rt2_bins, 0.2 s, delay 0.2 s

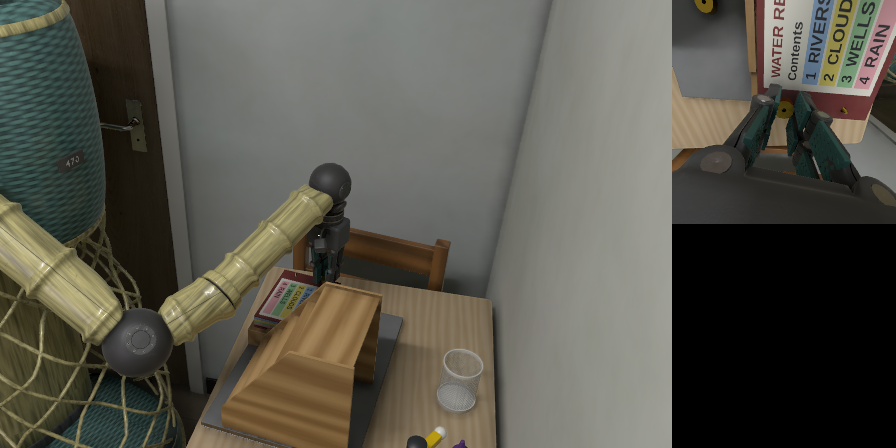R 610 284 111, 0 0 -100, -100 3 0, 18. Camera 1123 -711 974, -37 75 -55, 88 47 5

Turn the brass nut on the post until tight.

0 128 128 128 128 128 174 183
